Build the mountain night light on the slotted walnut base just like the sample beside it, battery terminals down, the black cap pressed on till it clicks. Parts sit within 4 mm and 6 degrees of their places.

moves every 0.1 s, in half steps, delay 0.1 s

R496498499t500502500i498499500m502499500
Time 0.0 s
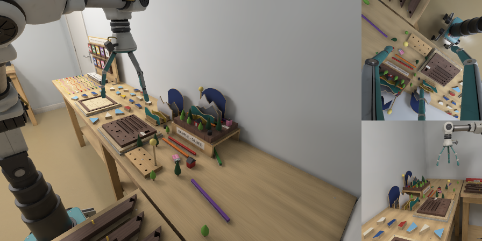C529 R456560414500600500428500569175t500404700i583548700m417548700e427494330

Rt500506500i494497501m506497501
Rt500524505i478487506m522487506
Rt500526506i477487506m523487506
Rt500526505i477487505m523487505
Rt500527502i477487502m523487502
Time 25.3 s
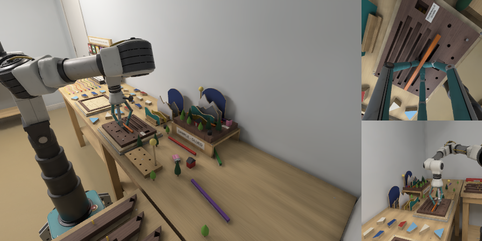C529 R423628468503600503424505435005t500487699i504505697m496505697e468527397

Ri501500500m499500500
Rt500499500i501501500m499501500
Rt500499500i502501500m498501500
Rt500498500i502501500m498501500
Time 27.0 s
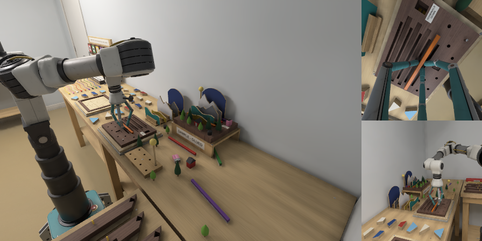C529 R423628468503600503424505435016t500483699i511508698m489508698e468527397

R499478498t500496500i508503501m492503501
R508456493t500497500i509503501m492503501
R537438478501500502500i503501500m497501500
R569434459i499500500m501500500
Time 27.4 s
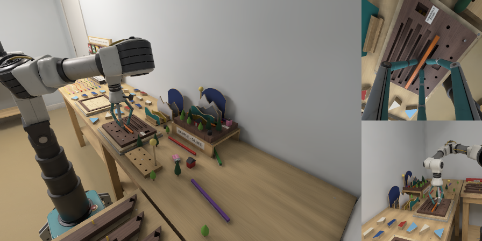C529 R424625468503600503424504435030t500479699i519511699m481511699e468526395

R601434441501502502500m502499500
R617436432e463504356
R626438427498502501500e460514366
R628442426e458516387
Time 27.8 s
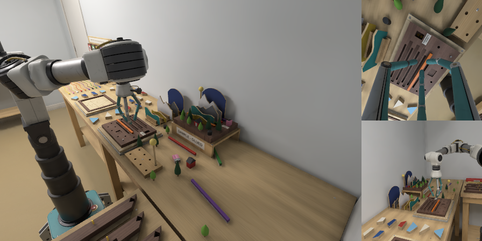C529 R438614459502600504424504435029t500479699i518511699m482511699e464525374

R632450425
R633460424
R635474424497500499500
R637484421
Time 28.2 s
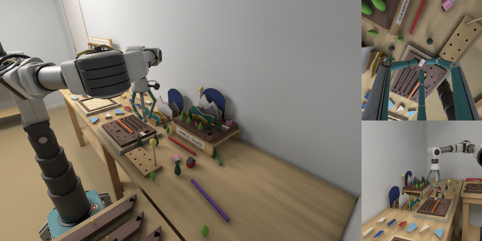C529 R461606447501600503424503436029t500479699i518511699m482510699e458528356

R637492421497502499500
R639496421497502499500e482512470
R639500421
R639502421497500499500
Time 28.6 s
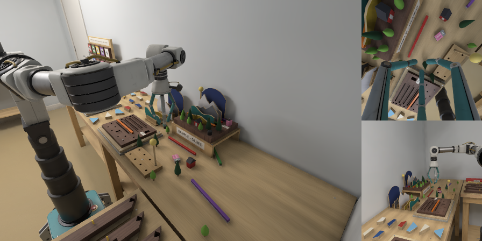C529 R485604434500600503423502436029t500479699i518511699m482510699e454532348

R637508421
R637514421497502499500
R635522422497502499500
R635528424e523496539
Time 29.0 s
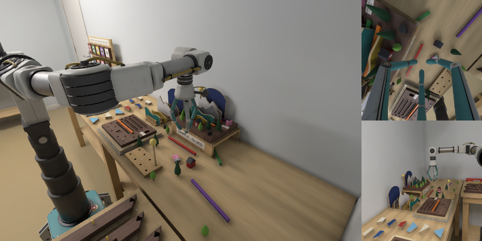C529 R509606420500600502423501436029t500479699i518511699m482510699e454533349

R633538424
R626548427497500499500
R603568440
R576584455
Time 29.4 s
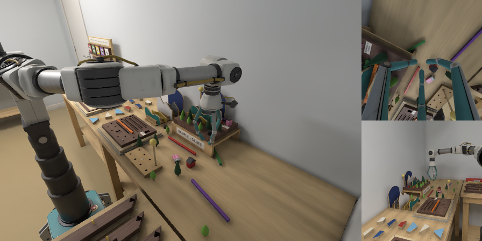C529 R532612407499600501423500437029t500479699i518511699m482510699e458533356

R543586476
R519574488
R503544497
hold
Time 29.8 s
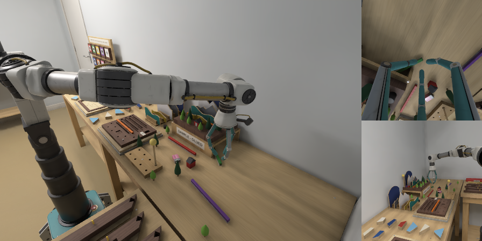C529 R543626401498600500423499437029t500479699i518511699m482510699e462538364

R496502501
hold
hold
hold
hold
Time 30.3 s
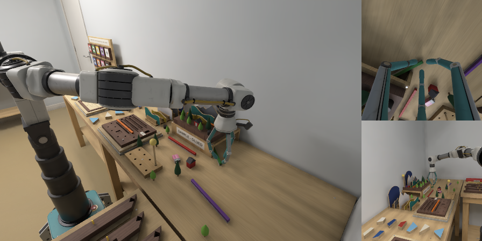C529 R543629401499600500423500437029t500479699i518511699m482510699e462539364

R494498500
R496502501
R496508501
R497510503
R497512503
R497510503
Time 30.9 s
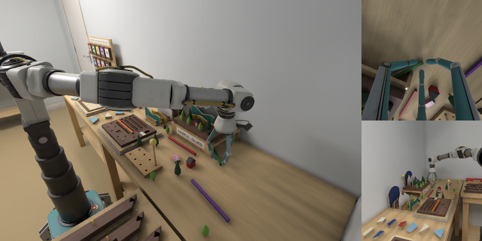C529 R543631401499600500423500437029t500479699i518511699m482510699e463540365

R496510501
R496510501
R496510501
R496512501
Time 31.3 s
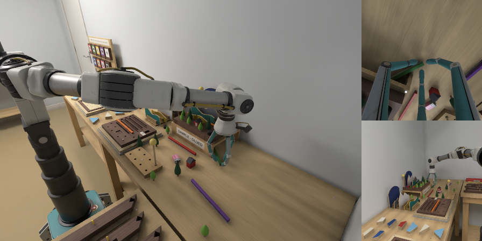C529 R543633402499600500423500437029t500479699i518511699m482510699e463541365

R496510501
R496510501
hold
hold
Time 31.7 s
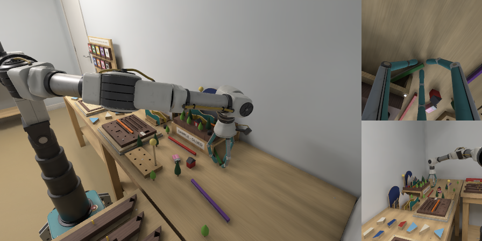C529 R544635402499600500423500437029t500479699i518511699m482510699e463542366

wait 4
R494496500
hold
hold
R496496499
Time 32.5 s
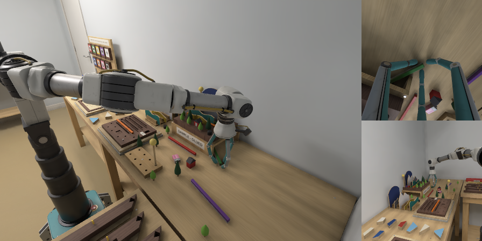C529 R543636402499600500423500437029t500479699i518511699m482510699e463542366

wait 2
Rt500501500i503502500m501500500
Rt500504500m503498501
Rt500505500
Rt500505500i501500500m503498501
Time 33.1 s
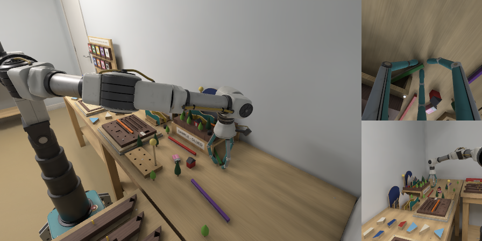C529 R543636402499600500423500437028t500482699i521512699m484510700e463542366

Rt500504500m505497500
Rm505497500
Rm506497499
Rm506497499
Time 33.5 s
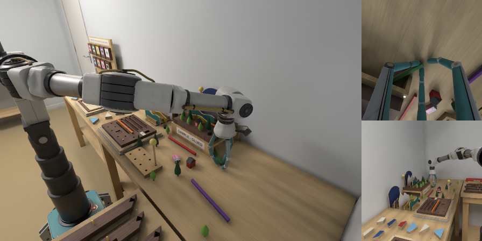C529 R543636402499600500423500437021t500487699i521512699m489506701e463542366

Rm506496499
Rm506496499
Rt500502500m506495498
Rm508495497
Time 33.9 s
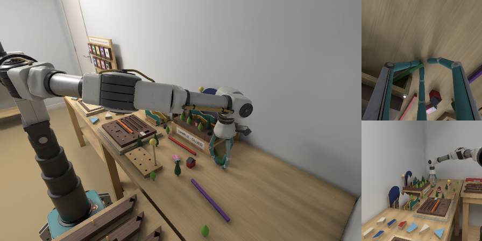C529 R543636402499600500423500437019t500486700i521512699m492505701e463542366

Rt500504499m508494496
Rt500505499
hold
R496488499
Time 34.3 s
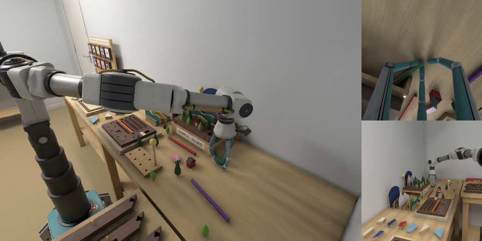C529 R543636402499600500423500437018t500486700i521512699m494505700e463542366

R496476499
R495460497500504500500
R496450495500510500500
R498454486500524500500
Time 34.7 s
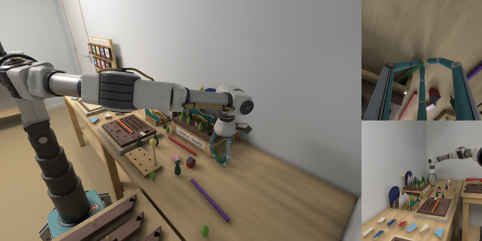C529 R543632401499600500422500438018t500486700i521512699m495505699e463541365

R499470475500540500500
R502488466500552500500
R503500461500560500500e500500500
R503510461500560500500e498504501
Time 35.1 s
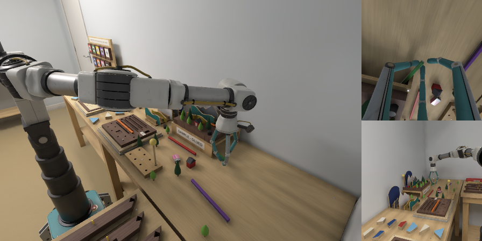C529 R544628397500600501410500457017t500486700i521512699m496505699e462539363

R501520464500558500500
R501528468499548498500
R497534478500536500500
R498528486499522498500
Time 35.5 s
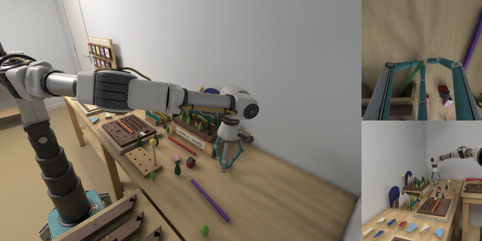C529 R545632391500600501401500488017t500486700i521512699m497505699e461540362

hold
R496504499
hold
hold
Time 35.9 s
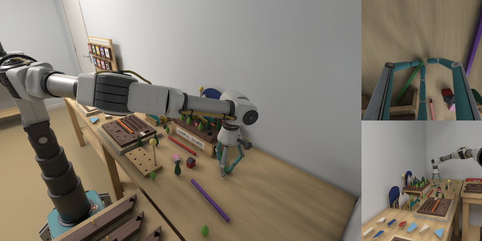C529 R545636390500600501400500495017t500486700i521512699m497505699e461541362

hold
Rt500496499i498499500m497502499
Rt500497499
Rt500497499m497502499
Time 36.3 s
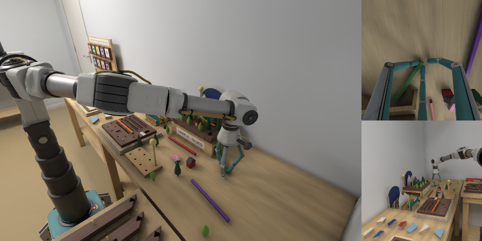C529 R545636390500600501400500495018t500484700i520512699m496506698e461541362

Rt500495500m496502499
Rt500494500m494502500
Rt500496500m492502501
Rt500499500m491502502
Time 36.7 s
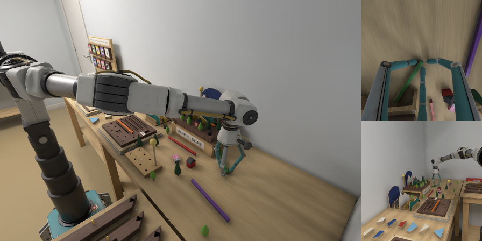C529 R545636390500600501400500495025t500477700i519511699m491509697e461541362

Rm492502502
hold
hold
R496476501500494500500t500503499i497498499m503498499
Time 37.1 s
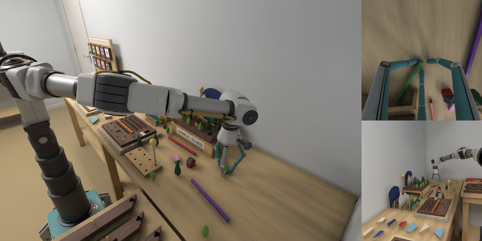C529 R545636390500600501400500495031t500477700i519511699m482511699e461541362

R495458504500484500500t500507498i492495497m509495497
R496452508500462500500t500502499i498499499m503498499
R495462512499438498500t500498501i502501501m497502501
R497478516499416496500
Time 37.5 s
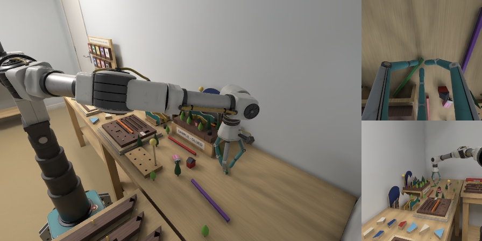C529 R545630391500600501402500482021t500481698i515508697m487508698e461540361

R496486520499402496500
R496488520499396496500i501501501
R496490520497394497500
R496490520496394495500
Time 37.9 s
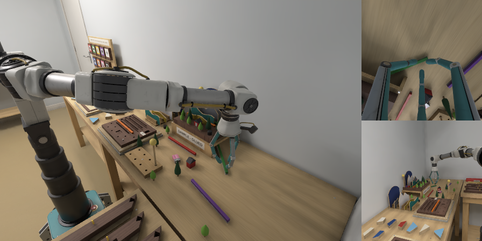C529 R546628394502600501426502432029t500479699i518510699m483510699e461539361

R496490522496394495500
R498490520494394495500e503498510
R496490520494394495500e508496512
R498490521494392495500
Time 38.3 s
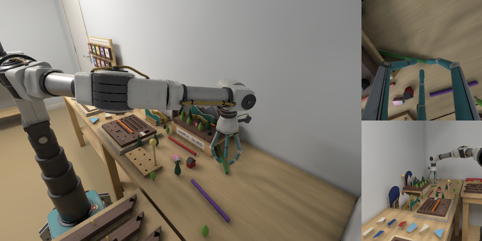C529 R546627397505600500480501402029t500479699i518511700m483510699e461539361

R496492520494394495500
R498492520492394496500
R495492518492394496500
R498490520491394497500
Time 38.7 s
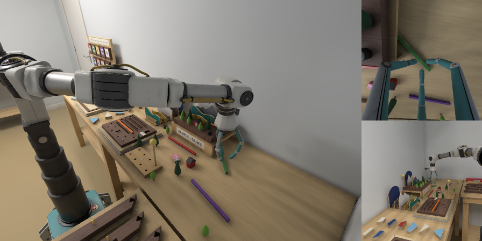C529 R547626401507600500541497409029t500479699i518511700m483510699e461538361

R496490520491394497500
R498490520490394495500
R496492520490394495500
R498498520490402495500e504498507
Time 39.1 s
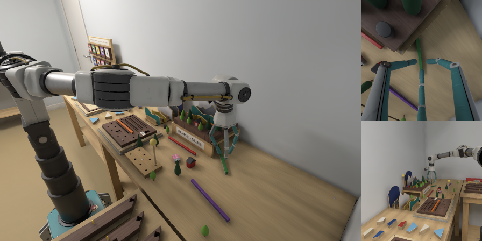C529 R547625404510600500586491450029t500479699i518511700m483510699e461538362

R497506516491412497500
R498522513493434498500
R496532508496456499500
R495528504497478499500
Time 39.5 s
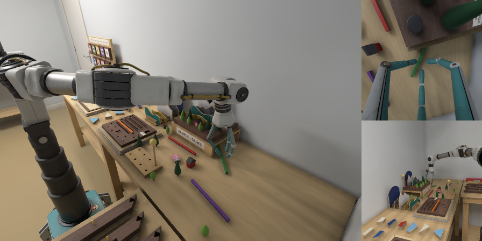C529 R547627407512599500599488496029t500479699i518511700m483510699e461538362

hold
hold
hold
hold
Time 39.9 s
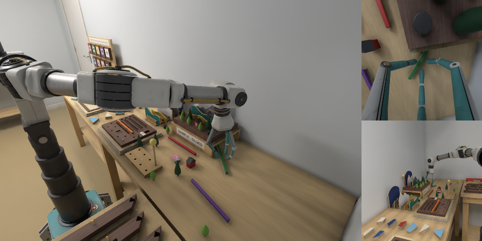C529 R547631407512599500599488503029t500479699i518511700m483510699e462539362

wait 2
R496506508
R496516514
R497526516
R495528510
R495520504
